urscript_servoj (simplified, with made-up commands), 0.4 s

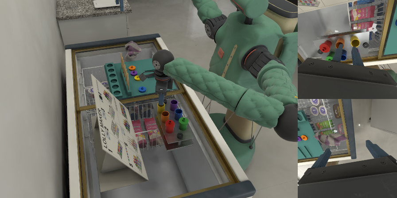R joints -11 117 24 103 119 -94 23, 632 -555 272, 0 0 -100, 0 -100 0, 110. L joints 118 57 -103 119 -72 92 -146, 647 256 150, 0 1 -100, -44 -90 -1, 28. Torso joints 474. Base. Camera 967 1026 906, -24 -70 -67, -95 32 0
right: servoj([-0.1896, 2.0475, 0.4141, 1.8054, 2.0711, -1.6360, 0.3968])
right: rq_move(0)
left: servoj([2.0663, 0.9872, -1.8011, 2.0714, -1.2560, 1.6068, -2.5432])
left: rq_move(190)
set_torso([0.474])
set_base([0.000, 0.000, 0.0000])

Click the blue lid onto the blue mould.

right: servoj([-0.1871, 2.0467, 0.4141, 1.8073, 2.0712, -1.6364, 0.3982])
left: servoj([2.0333, 0.8070, -1.7864, 2.0527, -1.2428, 1.5329, -2.3961])
set_base([0.000, 0.000, -0.0007])
